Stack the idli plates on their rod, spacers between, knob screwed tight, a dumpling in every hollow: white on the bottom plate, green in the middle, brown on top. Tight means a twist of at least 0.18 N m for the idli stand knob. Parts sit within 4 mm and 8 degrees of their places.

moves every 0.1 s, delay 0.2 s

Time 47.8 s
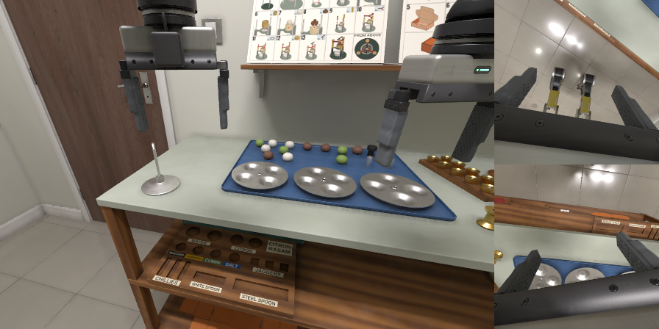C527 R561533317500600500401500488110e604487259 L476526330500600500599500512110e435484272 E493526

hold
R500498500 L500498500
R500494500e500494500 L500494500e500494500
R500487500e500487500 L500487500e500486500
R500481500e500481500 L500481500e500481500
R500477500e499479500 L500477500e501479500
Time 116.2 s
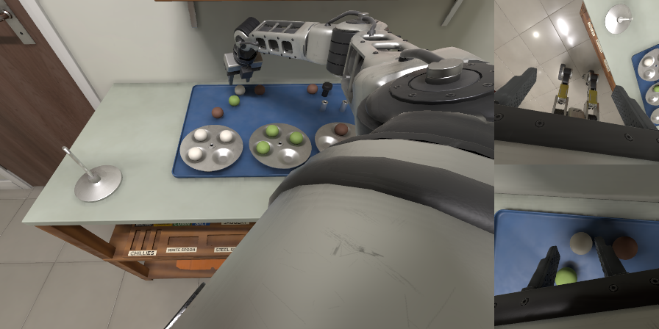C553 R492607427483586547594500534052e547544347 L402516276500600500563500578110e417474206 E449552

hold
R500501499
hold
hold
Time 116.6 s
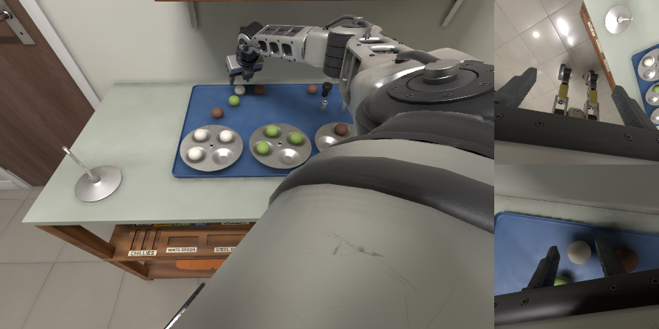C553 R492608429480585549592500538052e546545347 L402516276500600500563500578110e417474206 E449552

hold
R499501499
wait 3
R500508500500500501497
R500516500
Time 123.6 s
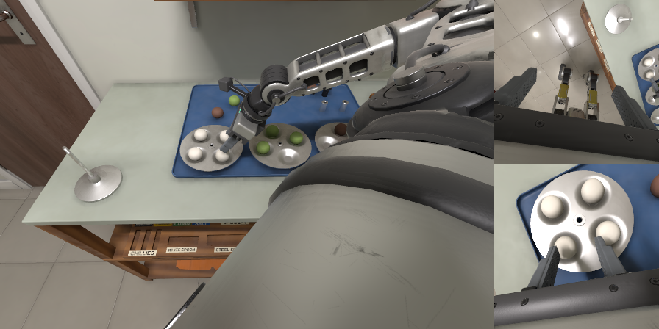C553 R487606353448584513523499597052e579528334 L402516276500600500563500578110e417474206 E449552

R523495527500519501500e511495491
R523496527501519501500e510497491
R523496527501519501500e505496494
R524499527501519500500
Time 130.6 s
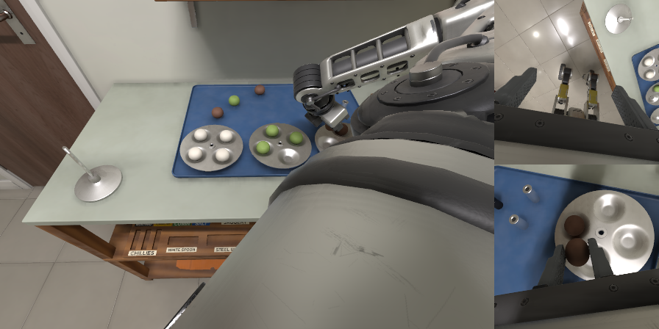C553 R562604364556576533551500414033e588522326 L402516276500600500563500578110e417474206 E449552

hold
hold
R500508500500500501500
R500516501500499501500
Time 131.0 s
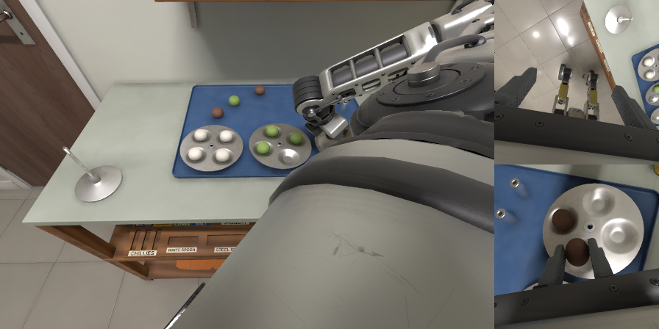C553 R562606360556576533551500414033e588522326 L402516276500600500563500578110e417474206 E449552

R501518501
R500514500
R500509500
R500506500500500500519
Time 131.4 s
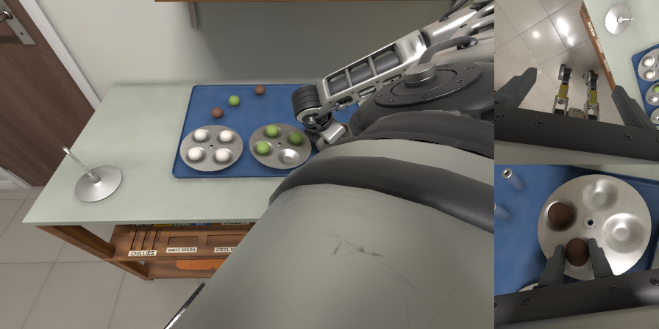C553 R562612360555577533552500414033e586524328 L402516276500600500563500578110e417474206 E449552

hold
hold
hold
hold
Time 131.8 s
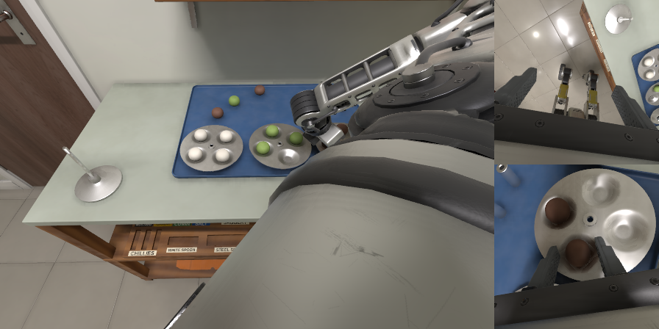C553 R562614360555577533551500414052e585525329 L402516276500600500563500578110e417474206 E449552

hold
R498489502
R495478506500499500500
R487473519499491501500
R479474533499482501500
R473481542499477501500
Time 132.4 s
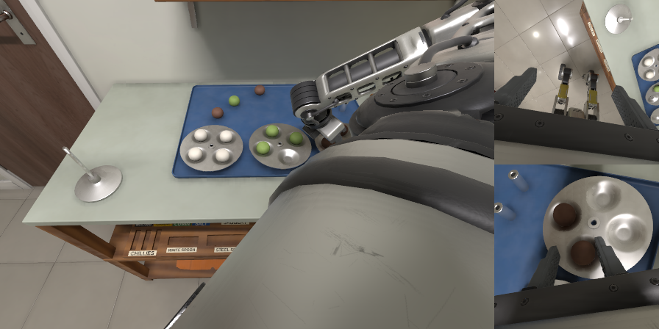C552 R560608362554577534553500415052e586524328 L402516276500600500563500578110e417474206 E449552

R469490546499474502500
R466495547498473502500
R466498547498474501500
R466500547498474501500
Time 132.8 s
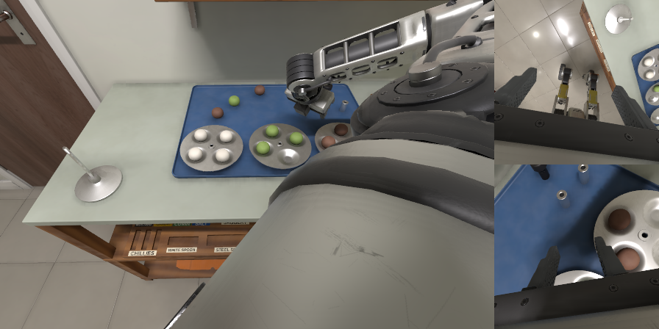C553 R548601381537579549579500439052e586523328 L402516276500600500563500578110e417474206 E449552

R466502547498473501500
R466503546498473501500
R466504546498473501500
R466505545498472501500
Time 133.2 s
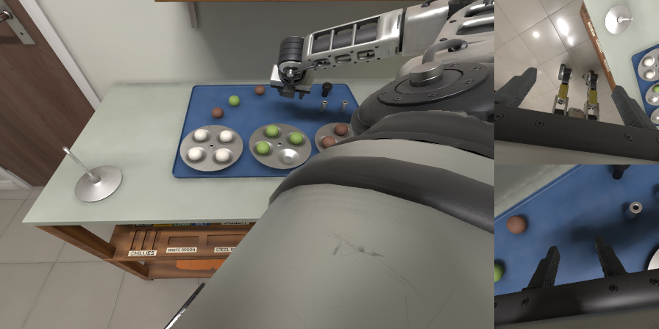C553 R533601401516581556597499474052e581527333 L402516276500600500563500578110e417474206 E449552

R467507543498470501500
R470508539498471500500
R473509534498472500500
R478510526498474500500e472512512
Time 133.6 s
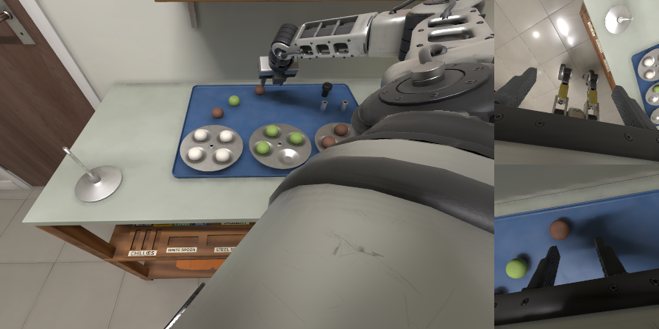C553 R519604420491583554599500516052e572534339 L402516276500600500563500578110e417474206 E449552

R486511516498478499500
R492509508499485499500
R497506502500493500500
hold
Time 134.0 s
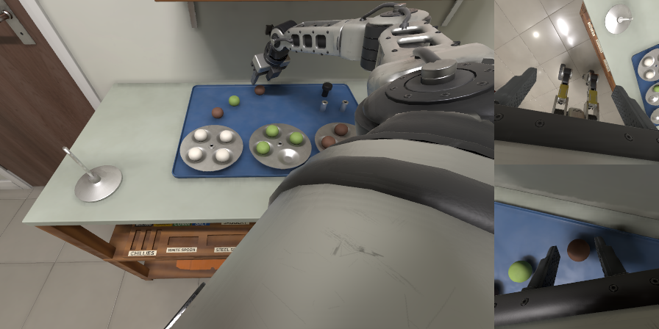C553 R511607429475585546587500549052e561540344 L402516276500600500563500578110e417474206 E449552

R500500500
hold
R500505500500500500497
R500513499501501500500
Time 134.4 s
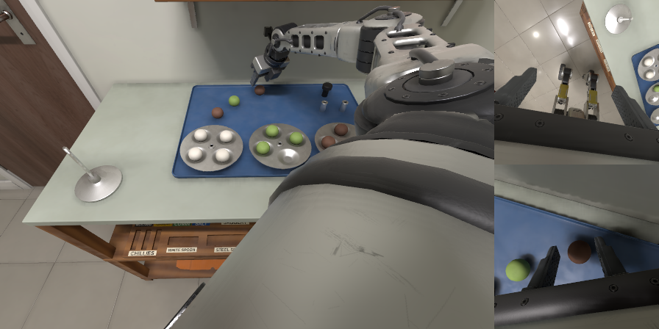C553 R511608430473585545586500551052e559541344 L402516276500600500563500578110e417474206 E449552

R500517499
R500515500500500500497
R500511500
R500507500500500500497
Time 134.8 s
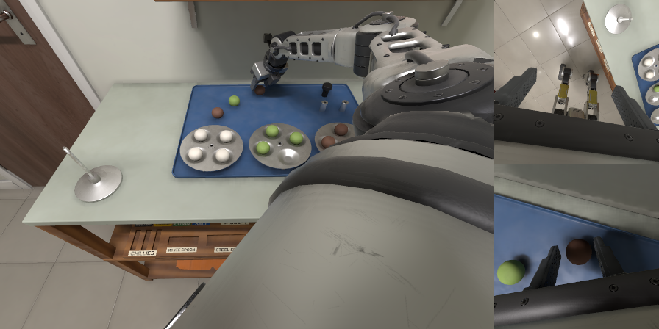C553 R511614429473585546586500551046e558543344 L402516276500600500563500578110e417474206 E449552

R500504500
hold
hold
R500500500500500500497
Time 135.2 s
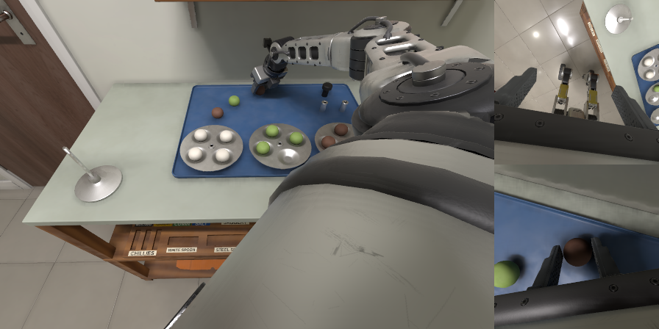C553 R511616429473585546586500551043e557544344 L402516276500600500563500578110e417474206 E449552

hold
R500500500500500500497
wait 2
R500500500500500500497
hold
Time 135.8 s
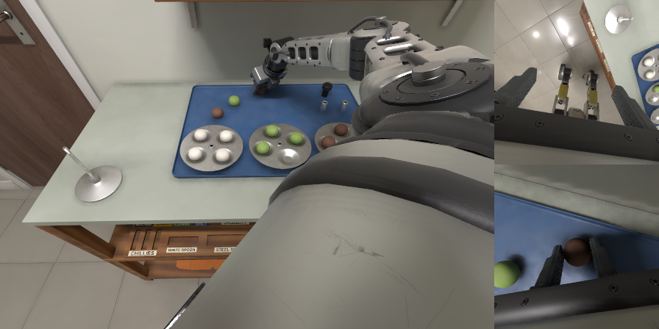C553 R511616429473585546586500551038e557544344 L402516276500600500563500578110e417474206 E449552

hold
R503489498500500500497
R507477494500499500500
R518471484500494500500
R528472474500489500500
R536478467500485500497
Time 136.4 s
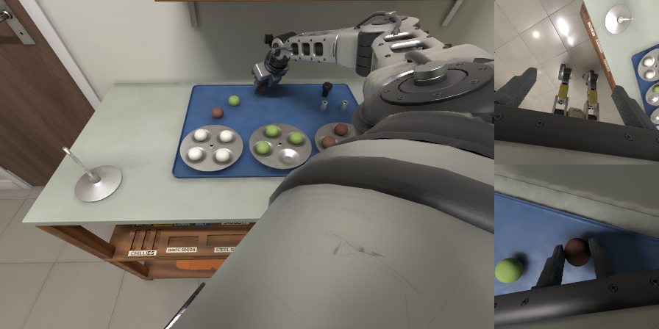C553 R512612428473585546586500551036e560541344 L402516276500600500563500578110e417474206 E449552

R538485463500482500500
R540491462500480500500
R541495462499480500500
R541497461499481500500e526482473
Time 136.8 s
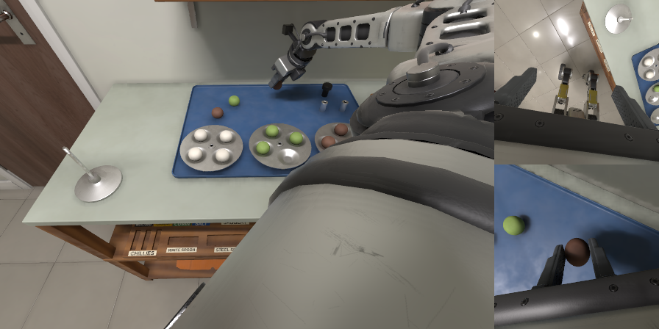C553 R526602415464585540574499568034e578529335 L402516276500600500563500578110e417474206 E449552

R541498461500481500500e525488471
R541499461500480501500
R541500461499480500497
R541501461499480500500
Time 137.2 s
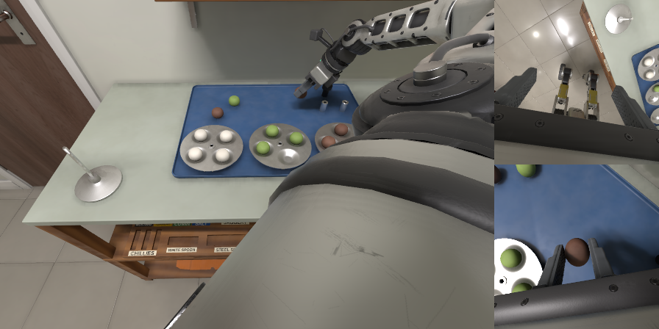C553 R544600399455585528552499586034e590521323 L402516276500600500563500578110e417474206 E449552

R541501462500480500500
R540502463500481500500
R538503464500481500500e510503482
R537504466500480500500e508506486
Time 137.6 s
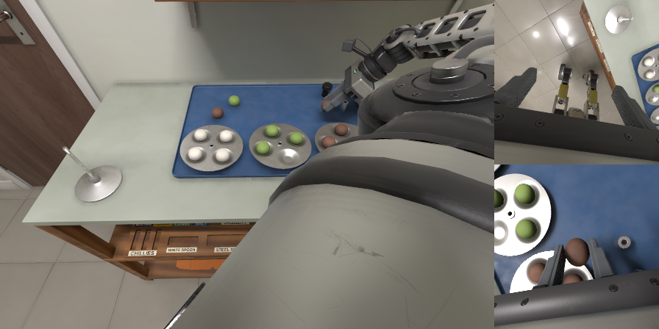C553 R561600382448585513524500597033e598519312 L402516276500600500563500578110e417474206 E449552

R535505468500480500500e506507489
R531507471499481499500
R526509476499483499500
R517509484500486500500
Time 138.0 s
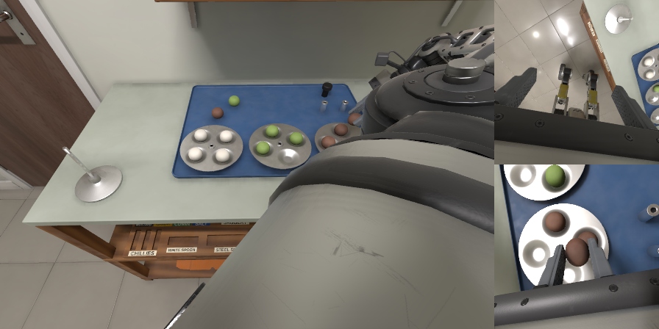C552 R577602367446584498496499600033e601521305 L402516276500600500563500578110e417474206 E449552

R508508491500489500500
R503505496
hold
hold
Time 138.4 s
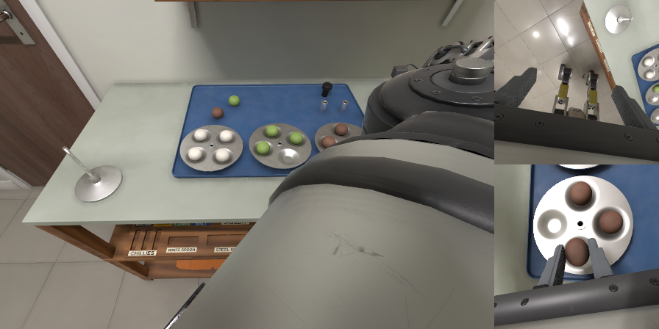C553 R585606359448585487474500597033e601523305 L402516276500600500563500578110e417474206 E449552

R500500501
hold
R500501500
R500508501
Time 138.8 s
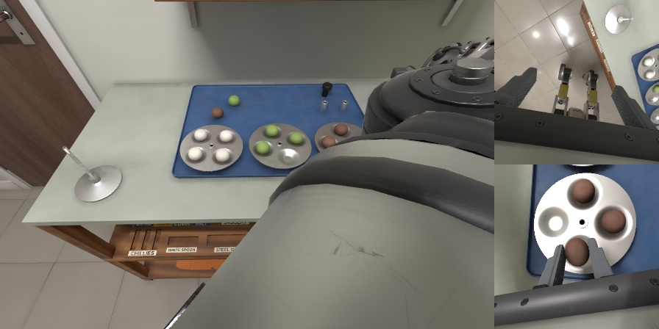C553 R586606359449585486473500596033e601523306 L402516276500600500563500578110e417474206 E449552

R501516502
R501517502
R500514500
R500509499
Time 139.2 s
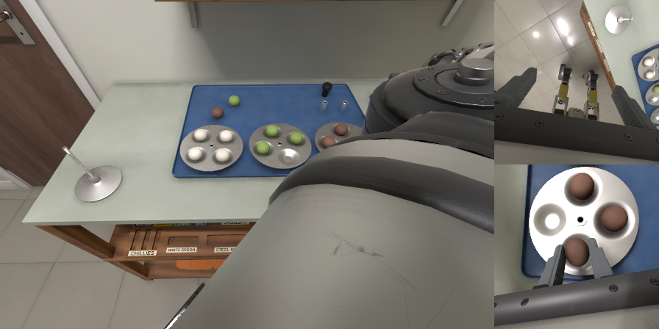C553 R586611360449585486473500596033e601525307 L402516276500600500563500578110e417474206 E449552

R500505500500500500519
R500503500
R500501500
hold
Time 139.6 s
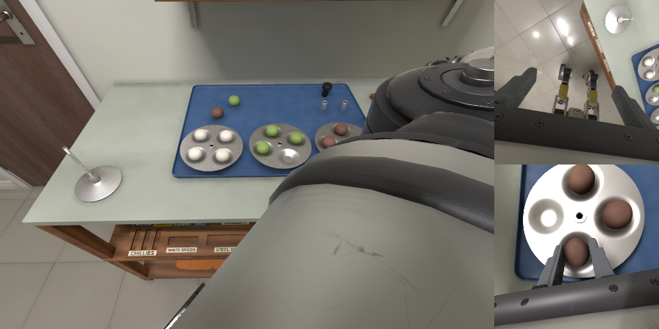C553 R586614360449585486473500596049e600528309 L402516276500600500563500578110e417474206 E449552

hold
hold
R496490501
R490480503
R476476508501504499500
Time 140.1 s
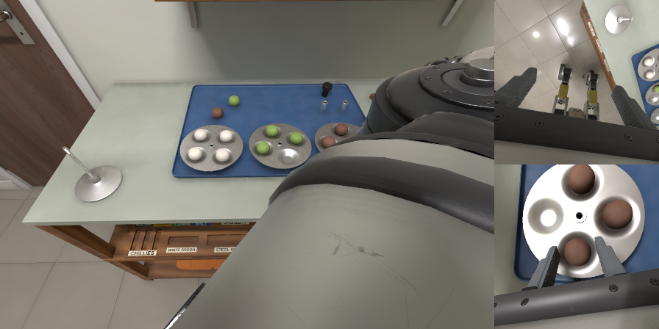C553 R586614360449585486473500596052e600528309 L402516276500600500563500578110e417474206 E449552

R461478512501508499500
R453483515500511499500
R450489516500512499500
R448493517500512499500e495495509
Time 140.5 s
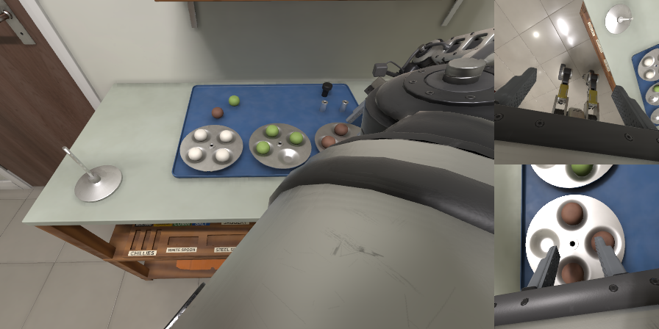C552 R573604364449586490481500598052e600521307 L402516276500600500563500578110e417474206 E449552

R448495517500513499500e494498511
R449497517500513499500
R449498516500512499500
R449499516500512499500
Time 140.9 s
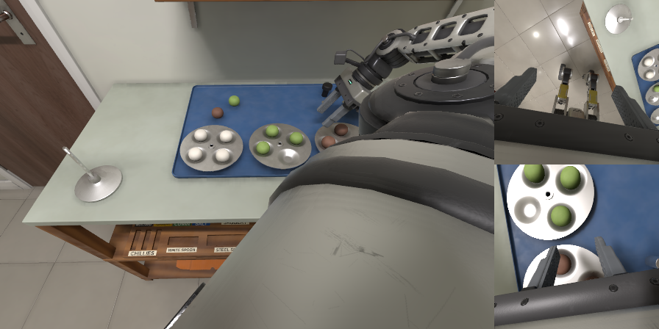C552 R551601371450587500499500600052e598518310 L402516276500600500563500578110e417474206 E449552

R449500517500513499500
R449500517500514499500
R449500516500513499500
R449501516499513499500
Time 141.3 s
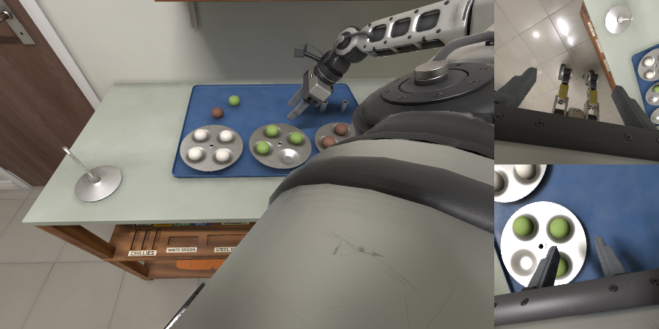C553 R529601378453588509518500598052e592518320 L402516276500600500563500578110e417474206 E449552

R449502517499514498500
R450503517500515498500
R450504516500515499500
R450504517499515499500
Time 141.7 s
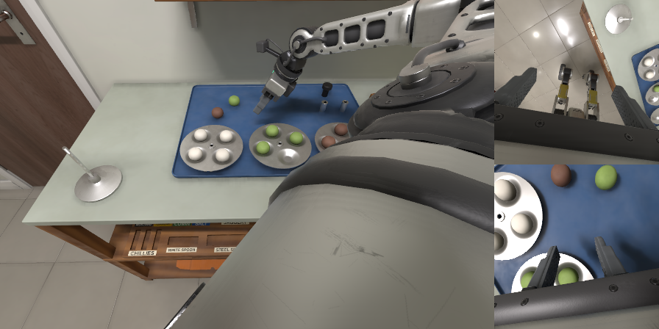C553 R506602385457589517536500593052e583525331 L402516276500600500563500578110e417474206 E449552

R450505517499515498500e458527523
R453508516500516498500
R458509514500516499500
R472512509499513499500
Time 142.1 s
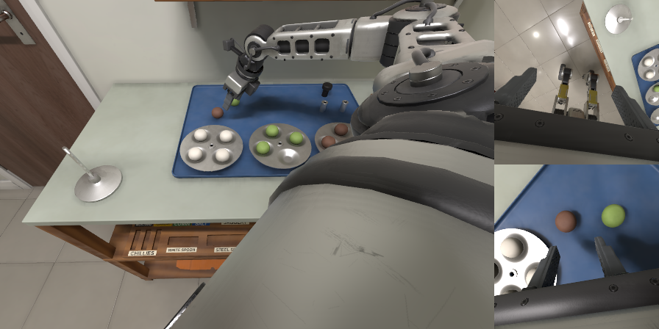C553 R484604392464590524556500583052e567537341 L402516276500600500563500578110e417474206 E449552

R485510506499510499500
R495507502
hold
hold
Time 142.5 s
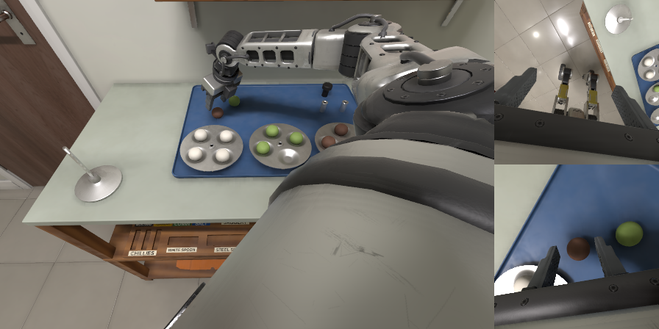C553 R474608395470591529570500572052e553544346 L402516276500600500563500578110e417474206 E449552

hold
R500508500501500501497
R501516500
R501518500500501500497
R500514500
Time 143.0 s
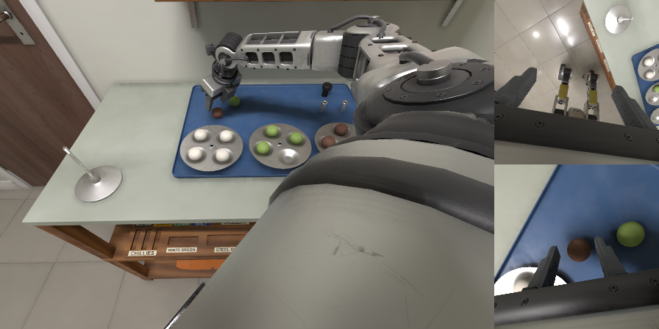C552 R474610396470591530570500572049e553545346 L402516276500600500563500578110e417474206 E449552

R500509499500500500497
R500505500
hold
R500501500
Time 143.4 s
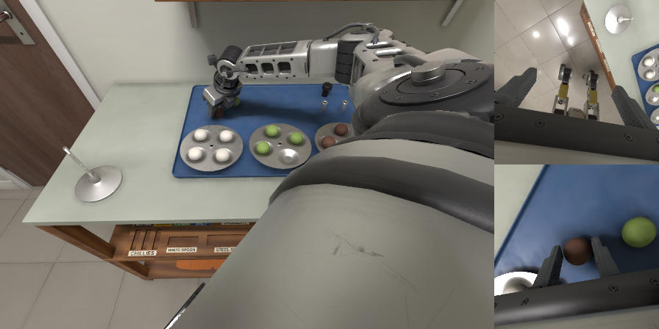C553 R474616395470590530570500571043e552547345 L402516276500600500563500578110e417474206 E449552

R500500500500500500497
hold
R500500500500500500497
hold
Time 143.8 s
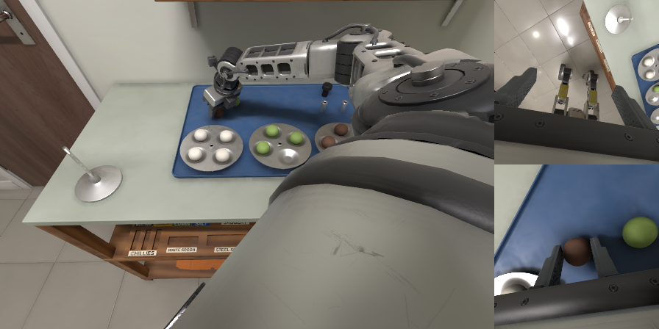C553 R474617395470590530570500571040e551547345 L402516276500600500563500578110e417474206 E449552

hold
R500500500500500500497
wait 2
R503490499
R507479496500499500497
R518472490500493500500
R530473484500487500500
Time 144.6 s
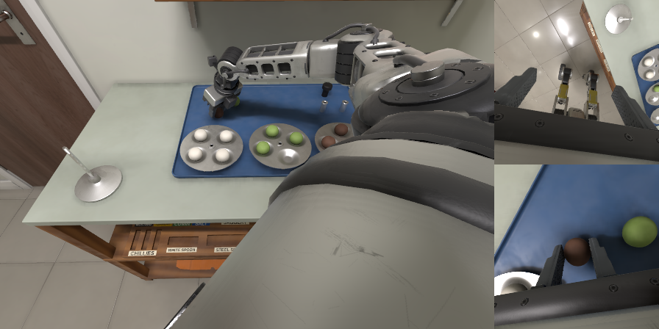C553 R474615395470591530570500571036e552547345 L402516276500600500563500578110e417474206 E449552

R539479480500482500500
R543485478500479500500
R545490477500478500497
R546493476499477500500
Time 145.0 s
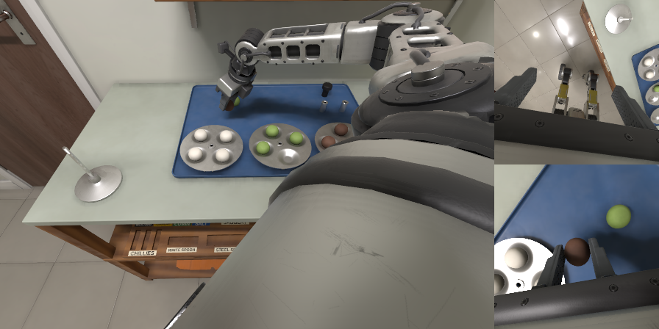C553 R486604389465590525557500582035e566538341 L402516276500600500563500578110e417474206 E449552

R546496475499477500500
R546497475500477500500
R546498476500477500500e524481475
R547499475499477500500e521485475
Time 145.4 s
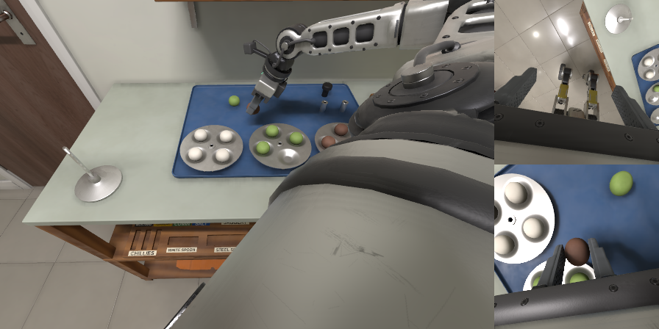C553 R506601379459590512527500596034e582525332 L402516276500600500563500578110e417474206 E449552

R547499475499476500500
R548501475500476499500
R547500477500476500500
R548501476500475500500
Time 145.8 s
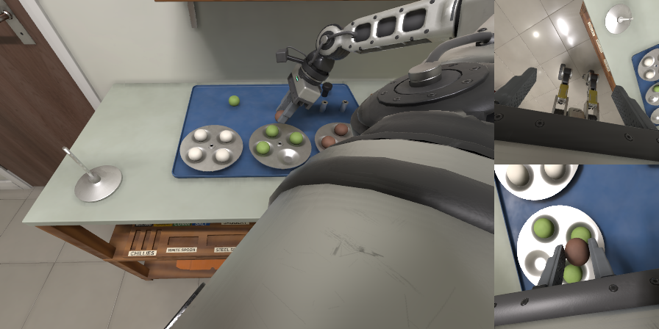C553 R526600368458590497494500600034e591518321 L402516276500600500563500578110e417474206 E449552

R547502476500474500500
R547503476500474500500
R547504476500473500500e508501486
R547506476500473500500
